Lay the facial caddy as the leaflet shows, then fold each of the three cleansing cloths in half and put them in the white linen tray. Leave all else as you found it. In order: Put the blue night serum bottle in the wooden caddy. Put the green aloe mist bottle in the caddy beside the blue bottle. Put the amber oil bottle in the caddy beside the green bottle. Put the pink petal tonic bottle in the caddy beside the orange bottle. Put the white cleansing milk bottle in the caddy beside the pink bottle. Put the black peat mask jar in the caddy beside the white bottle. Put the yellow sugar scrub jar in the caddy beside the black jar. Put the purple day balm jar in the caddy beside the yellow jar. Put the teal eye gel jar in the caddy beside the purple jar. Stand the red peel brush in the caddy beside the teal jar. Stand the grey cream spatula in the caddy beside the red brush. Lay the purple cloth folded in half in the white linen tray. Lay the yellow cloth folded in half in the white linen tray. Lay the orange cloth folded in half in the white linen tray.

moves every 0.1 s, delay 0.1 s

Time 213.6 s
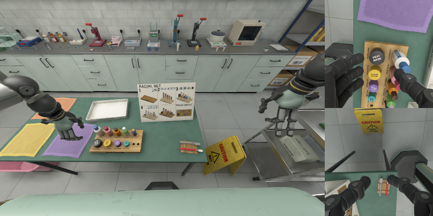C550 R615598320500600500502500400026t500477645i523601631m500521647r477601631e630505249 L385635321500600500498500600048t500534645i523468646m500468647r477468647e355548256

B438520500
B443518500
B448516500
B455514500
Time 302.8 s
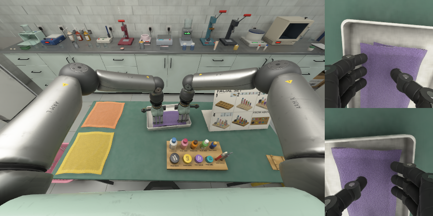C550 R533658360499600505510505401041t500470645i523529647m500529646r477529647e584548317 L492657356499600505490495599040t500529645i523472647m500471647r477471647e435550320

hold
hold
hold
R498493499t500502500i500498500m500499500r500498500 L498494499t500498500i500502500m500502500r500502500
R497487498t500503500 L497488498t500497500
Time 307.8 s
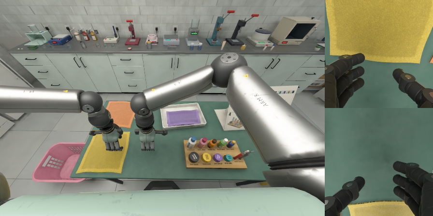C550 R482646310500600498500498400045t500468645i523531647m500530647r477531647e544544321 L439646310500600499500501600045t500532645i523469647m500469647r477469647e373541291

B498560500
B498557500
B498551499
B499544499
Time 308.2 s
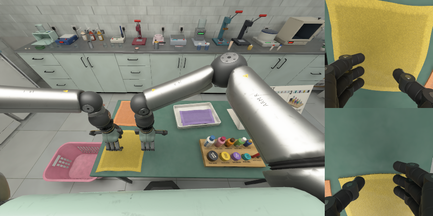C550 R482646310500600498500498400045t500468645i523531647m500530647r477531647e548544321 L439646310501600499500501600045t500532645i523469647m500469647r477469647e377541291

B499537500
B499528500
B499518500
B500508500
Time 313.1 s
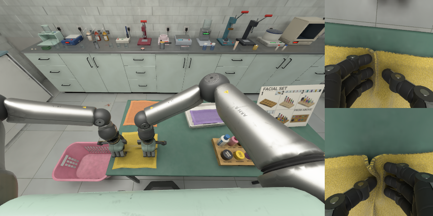C550 R481669306500600497500497400010t500488642i523516646m500516646r477514646e543560321 L439669307500600498500502600008t500511642i523481646m500485645r477485645e379555296

Rt500516492i500488496m500487496r500490497 Lt500483491i500514496m500513496r500512496
Rr500491497 Lt500487493i500508498
Rt500514493i500489497m500487496r500491498 Lt500486493i500505499m500515496
Rt500516491i500490497m500484495r500491497 Lt500485491i500504499m500516495r500506498
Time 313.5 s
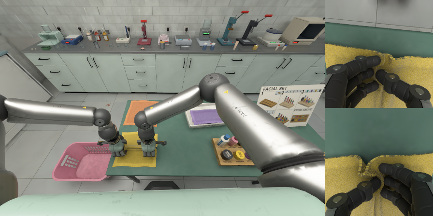C550 R481669306500600497500497400002t500495640i523509643m500515645r477508644e543560321 L439669307500600498500502600001t500504639i523494642m500485645r477495643e379555296

Rt500517491 Lt500484491i500505499m500517495r500507498
Rt500518490i500491497m500482494r500491496 Lt500483490m500518494
Li500505498m500519494r500507497
Rt500518489i500492496m500481493r500491496 Lt500482489r500508497
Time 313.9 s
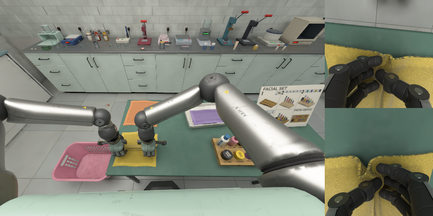C550 R481669307500600498500498400002t500496640i523504643m500515646r477506644e543560321 L439669307500600498500502600001t500503640i523497642m500485646r477495643e379555296

hold
Ri500493497 Lm500520494
hold
Lr500508496
Lt500481488i500503499m500520493
Ri500493497
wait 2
R502499501 L500499500r500508496
R502496501 L500496500
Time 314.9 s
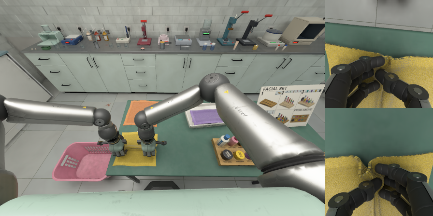C550 R481669307500600498500498400001t500496640i523503643m500515646r477505643e543560321 L439669307500600498500502600001t500503641i523499641m500485646r477496643e379555296

R502492501m500480493 L500492500m500521493
R502488499t500519488 L500488499
R502485498 L501485498t500483489i500502500r500508497
R502484498i500494497r500492496 L501483499t500487492m500523491
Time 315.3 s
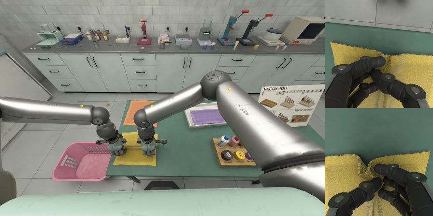C550 R481665306500600498500498400000t500496640i523502643m500514647r477504643e544558321 L439665307501600498500502600000t500497638i523501640m500485648r477498643e378553294

R502482499m500480492 L500481500t500487492
R502480500i500494497 L500481499t500486491i500502499m500523490r500509496
R501480499r500492497 L500480499m500524490
R502480499t500518489 L501480499t500485491
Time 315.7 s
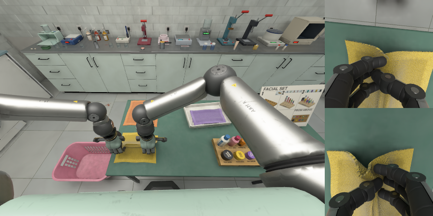C550 R481656306500600498500498400000t500497640i523501642m500514647r477504643e546552321 L439656307501600499500501600000t500497638i523503640m500485649r477499643e376548292

R502479499 L501479499i500501500
R502480499i500496498m500479491r500491496 L500479499t500485490
R502480499t500514491i500497499m500480492r500491496e500482498 L500479499t500485490i500501500m500525489r500509496
R501480499e499475497 L500480499e498489495
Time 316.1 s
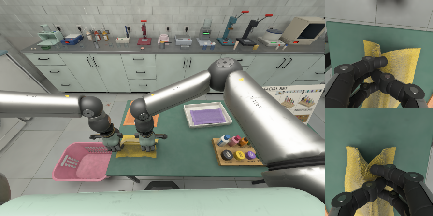C550 R481648306500600498500498400000t500502638i523497640m500513647r477503644e547547321 L439648307501600499500501600000t500497639i523503640m500485649r477499643e375544291

R502480500e501478497 L500480500t500484490i500501500
R502479502t500515490m500479491e504482498 L501479502r500510495
R504482504i500499500r500491495 L502481505t500484489i500501500
R504483507 L503482508i500501500m500526489
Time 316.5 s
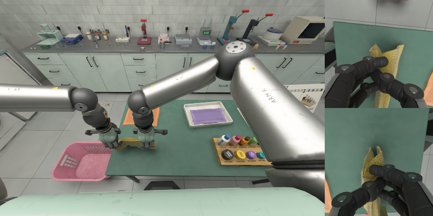C550 R481638307500600498500498400000t500501639i523495640m500512648r477502644e547536320 L439638308501600499500501600000t500497639i523504640m500484649r477499644e375538289

R505485510t500516490i500499500 L504484510t500484489
R505488511 L503487510i500501500
R505490511i500499500r500491496 L503489510r500510495
R504491509m500478491r500490496 L503491509m500527488
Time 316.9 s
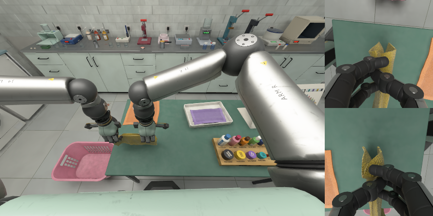C550 R483632312500600498500498400000t500502639i523495640m500513648r477502644e550532320 L440632312500600499500501600000t500497639i523505640m500485650r477500644e376534289

R504493507t500516489 L502493507
R503495506i500498499m500478490r500490495 L502495505t500483488
R502497503t500517489m500478490r500490495 L501497503i500501500
L500498501
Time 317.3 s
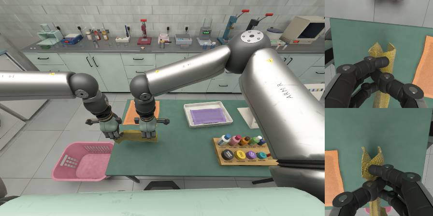C550 R484630315500600498500498400000t500502640i523493640m500512648r477502644e552530319 L441630315500600498500502600000t500497639i523506640m500485650r477500644e377532290

R502499499i500499500
Rm500477490r500489494
Rt500517488i500499500
Rt500518488
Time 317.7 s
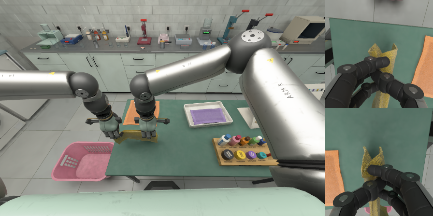C550 R484630315500600498500498400000t500502640i523493640m500512648r477502644e552530319 L441629316500600498500502600000t500497639i523506640m500485650r477500644e377532290

hold
hold
Rm500476489
hold
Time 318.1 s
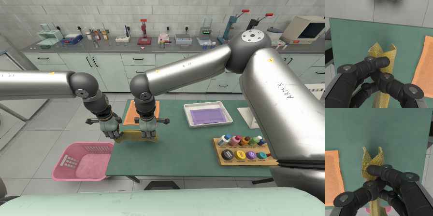C550 R484630315500600498500498400000t500502640i523492640m500512649r477502644e552530319 L441629316500600498500502600000t500497639i523506640m500485650r477500644e377532290

Rr500488494
Ri500499500
hold
hold
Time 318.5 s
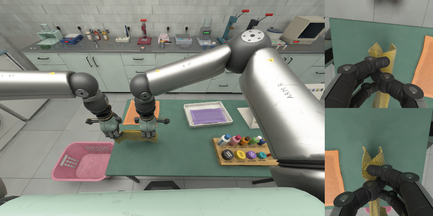C550 R484630315500600498500498400000t500502640i523492640m500512649r477501644e552530319 L441629316500600499500501600000t500497639i523506640m500485650r477500644e377532290

hold
hold
hold
hold
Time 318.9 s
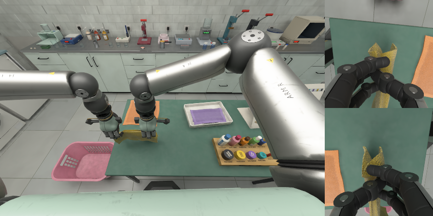C550 R484630315500600498500498400000t500502640i523492640m500512649r477500644e552530319 L441629316500600499500501600000t500497639i523506640m500485650r477500644e377532290

hold
hold
hold
hold
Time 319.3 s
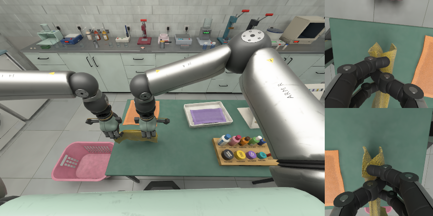C550 R484630315500600498500498400000t500502640i523492640m500512649r477500644e552530319 L441629316500600499500501600000t500497639i523506640m500485650r477500644e377532290

hold
B500499500
B500493500
B501482500
B501470501
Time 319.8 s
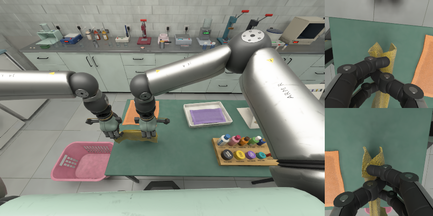C550 R485630315500600498500498400000t500502640i523492640m500512649r477500644e555530319 L442630316501600499500501600000t500497639i523506640m500485650r477500644e380532291

B502460501
B502450500
B503443500
B503438500
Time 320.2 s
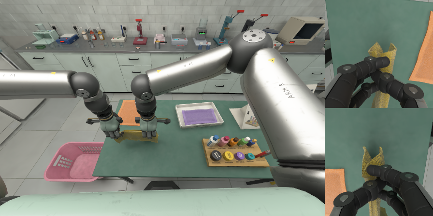C550 R484630315500600498500498400000t500502640i523492640m500512649r477500644e550530319 L442629316501600499500501600000t500497639i523506640m500485650r477500644e375532291

B503435501
B502436501
B503436500
B503441500
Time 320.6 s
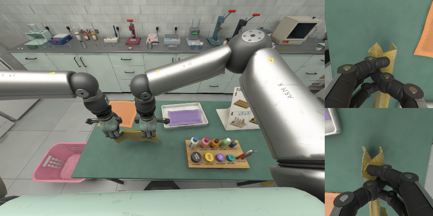C550 R484630315500600498500498400000t500502640i523492640m500512649r477500644e549530319 L441629316500600498500502600000t500497639i523506640m500485650r477500644e374532290

B502448500
B502456500
B502466500
B501478501
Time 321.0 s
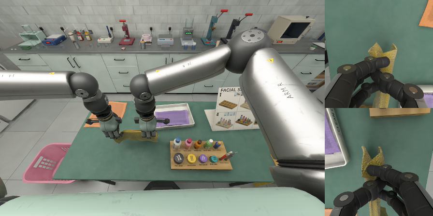C550 R483630315499600498500498400000t500502640i523492640m500512649r477500644e549530319 L441629316500600498500502600000t500497639i523506640m500485650r477500644e374532290

B500489500
hold
hold
hold
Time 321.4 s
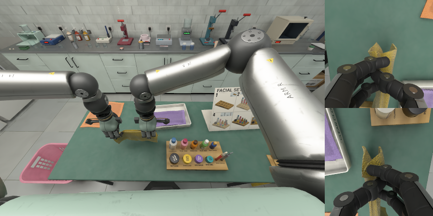C550 R483630315499600498500498400000t500502640i523492640m500512649r477500644e552530319 L441629316500600499500501600000t500497639i523506640m500485650r477500644e377532290

hold
hold
hold
hold
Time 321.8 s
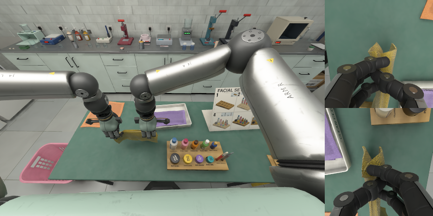C550 R484630315499600498500498400000t500502640i523492640m500512649r477500644e552530319 L441629316500600498500502600000t500497639i523506640m500485650r477500644e377532290

hold
R501499499 L500499499
R501499499 L501499499
hold
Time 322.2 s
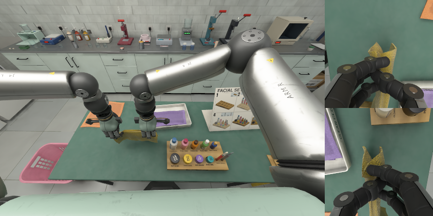C550 R484629315500600498500498400000t500502640i523492640m500512649r477500644e552530319 L441629316501600499500501600000t500497639i523506640m500485650r477500644e378532290

hold
hold
Rt500519487r500493496
hold
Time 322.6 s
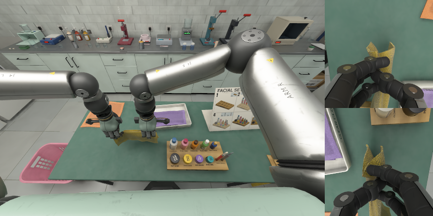C550 R483629315500600498500498400000t500502640i523492640m500512649r477497643e552530319 L441629316500600499500501600000t500496639i523506640m500485650r477502643e378532291

Ri500499499
Rm500475489
hold
Ri500499500
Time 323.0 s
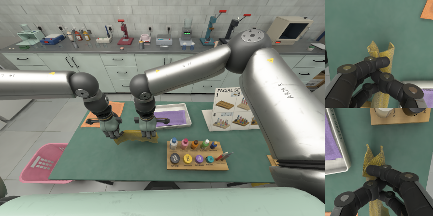C550 R483629315500600498500498400000t500502641i523491639m500513649r477497643e552530319 L441629316500600498500502600000t500496639i523506640m500485650r477503643e378532291

Rr500492496
hold
hold
hold
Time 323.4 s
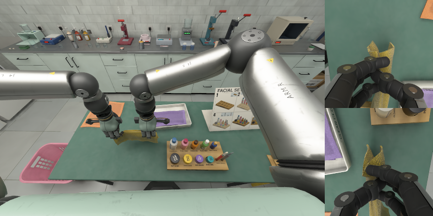C550 R483629315500600498500498400000t500502641i523491639m500512649r477497643e552530319 L441629316500600498500502600000t500496639i523506640m500485650r477503643e378532291

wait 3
R504500504 L503499503
R508500509 L506499508e508493507
R511500513 L510500512e514488511
R513500515 L513499515e516491513
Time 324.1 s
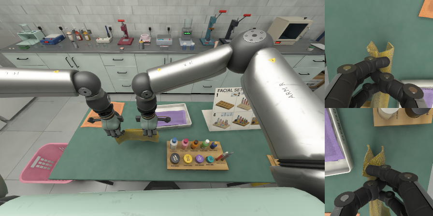C550 R486630319500600498500498400000t500502641i523490639m500512649r477497643e555530319 L444630319500600498500502600000t500496639i523506640m500485650r477503643e381530293

R517500517500499500500 L517499516e517496515
R521500518 L520500516500499500500e520499517
R525501517500499500500 L525500515500498500500e524499519
R529501515500498500500 L529500512500498500500
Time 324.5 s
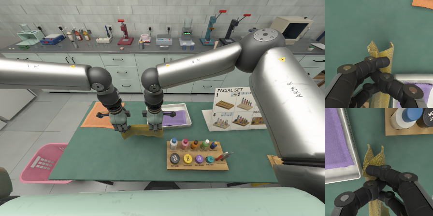C550 R492630325499600498501498400000t500502641i523490639m500512649r477496643e559530319 L450630325500600498499502600000t500496639i523506640m500485650r477503642e387528298

R533501511501498500500 L532501508501498500500
R534501507501498500500 L534501504501498500500
R534502504500498500500 L534500501500498500500
R534502503500498500500 L533501500500497500500
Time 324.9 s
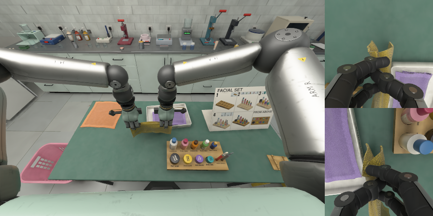C550 R506631330499600498505498400000t500502641i523490639m500512649r477496643e571529318 L464630328500600499496501600000t500496639i523506640m500485650r477504642e398528306

R534501504500498499500 L534501501500497500500
R534501504500498499500e526496492 L533501501500498500500
R534501504500498500500 L533501500500498500500
R531501503 L531501500501498500500e529501510
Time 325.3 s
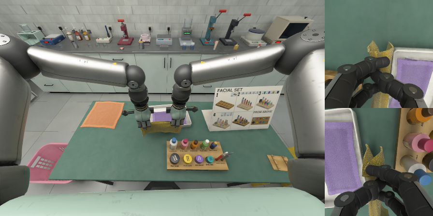C550 R520631332499600498508498400000t500502641i523490639m500512649r477496643e583529315 L478631329500600498493502600000t500496639i523506640m500485650r477504642e410530312

R529501503500499499500 L528502500501498500500e527501508
R526501502500499499500 L525501500500498500500e524503507
R522501502500499499500 L520501499e520502505
R517501503 L516501500e516502504
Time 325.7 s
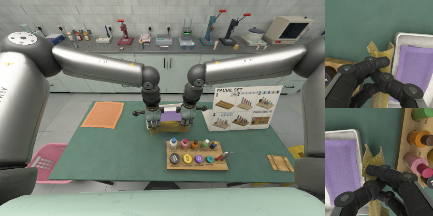C550 R532632333499600498510498401000t500502641i523490639m500512649r477496643e593529311 L490631329500600498490502600000t500496639i523506640m500485650r477504642e422530316

R509503506 L508504505
R502506511 L500507510
R497510514 L496510513
R496510516 L495511515
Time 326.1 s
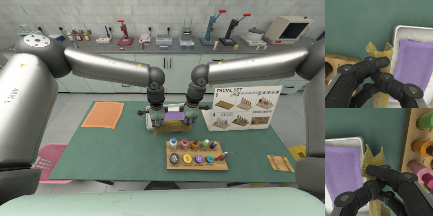C550 R535636338500600498510498401000t500502641i523490639m500512649r477496643e595531311 L493634334500600498490502600000t500496639i523506640m500485650r477504642e427532317

R497510516501500500500 L496511516
R498510517 L497510517
R498509517 L497509516
R498509517 L496510516
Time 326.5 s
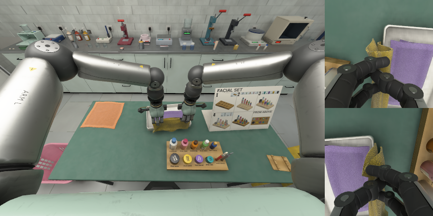C550 R534640344499600498511498401000t500502641i523490639m500512649r477496643e592533312 L493638340501600498490502599000t500496639i523506640m500485650r477504642e428535318

R497509517 L496510516
R497508518 L496509517
R497508518 L496508518
R497508518 L496509517
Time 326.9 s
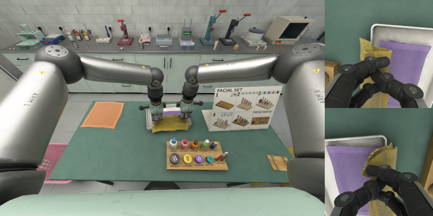C550 R533644353500600498511498401000t500502641i523490639m500512649r477496643e587537315 L492643349501600498490502599000t500496639i523506640m500485650r477504642e432539318

R497509517 L496509517
R497509518 L496509517
R497508518 L496509517
R498509517 L496510517
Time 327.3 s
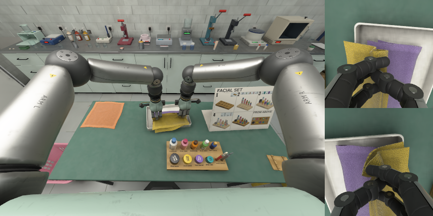C550 R533648361499600498511498401000t500502641i523490639m500512649r477496643e581540317 L491647356501600498490502600000t500496639i523506640m500485650r477504642e435542319

R498510517 L497510517
R497509518 L497510517
R497509517 L496510516
R497510517 L496510516
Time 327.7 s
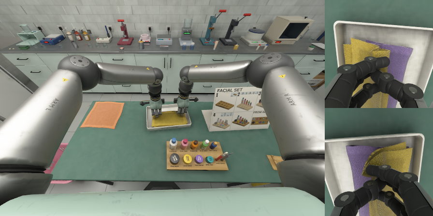C550 R532652367499600498511498401000t500502641i523490639m500512649r477496643e577543319 L490651363501600498490502600000t500496639i523506640m500485650r477504642e439545319

R497510516 L496510516
R497511515 L496511515
R498511515 L497511515
R498510514 L497511513
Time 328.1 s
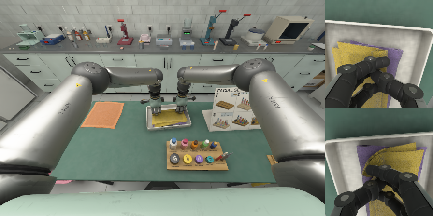C550 R531657374500600498511498401000t500502641i523490639m500512649r477496643e569548321 L489656371501600498490502599000t500496639i523506640m500485650r477504642e444549320

R498509512 L497510511
R498508509 L497508509
R498506507 L497506507
R498504505 L498504505
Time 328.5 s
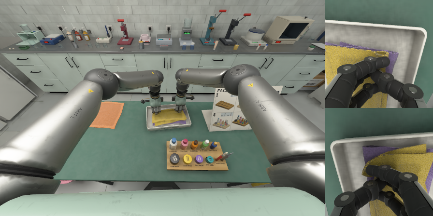C550 R531661380499600498511498401000t500502641i523490639m500512649r477496643e563553321 L489660376501600498490502600000t500496639i523506640m500485650r477504642e450555319

hold
L498501499
R499500499500500500500
hold
